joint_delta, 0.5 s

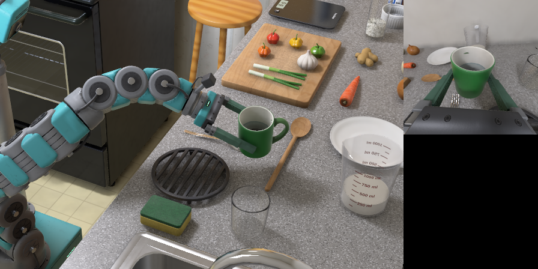R joints -75 -6 25 18 -107 23 -122, 656 175 1012, 92 16 -36, 9 -98 -19, 76. Torso joints 209. Camera 997 -983 1947, -30 73 -62, 91 40 4

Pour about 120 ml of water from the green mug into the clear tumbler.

R511518510460524481446490
